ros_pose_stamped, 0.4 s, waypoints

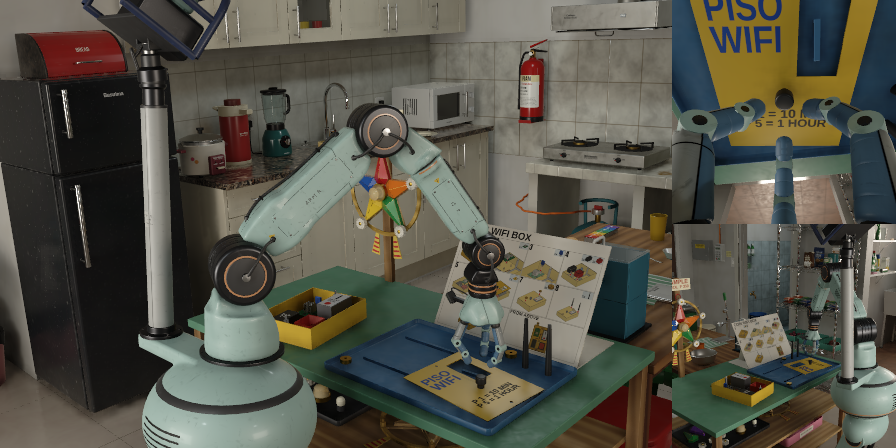R 435 -248 86, 2 3 -100, 80 -60 0, 40, tips 0 -28 147, 24 14 147, -24 14 147. Base. Camera -834 -1096 804, 68 69 -26, 70 -71 -5
pose: {position: {x: 0.4345, y: -0.2475, z: 0.0864}, orientation: {x: -0.895, y: -0.445, z: -0.017, w: 0.010}}
gripper: {position: 0.0404}
thumb: {thumb_x: 0.0000, thumb_y: -0.0283, thumb_z: 0.1468}
index: {index_x: 0.0242, index_y: 0.0142, index_z: 0.1467}
middle: {middle_x: -0.0243, middle_y: 0.0143, middle_z: 0.1468}
base: {forward: 0.0000, left: 0.0000, turn_left: 0.000}

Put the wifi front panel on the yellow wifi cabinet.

pose: {position: {x: 0.4357, y: -0.2474, z: 0.0332}, orientation: {x: -0.894, y: -0.448, z: -0.015, w: 0.009}}
gripper: {position: 0.0406}
thumb: {thumb_x: 0.0000, thumb_y: -0.0282, thumb_z: 0.1471}
index: {index_x: 0.0248, index_y: 0.0141, index_z: 0.1463}
middle: {middle_x: -0.0249, middle_y: 0.0143, middle_z: 0.1463}
base: {forward: 0.0000, left: 0.0001, turn_left: 0.000}
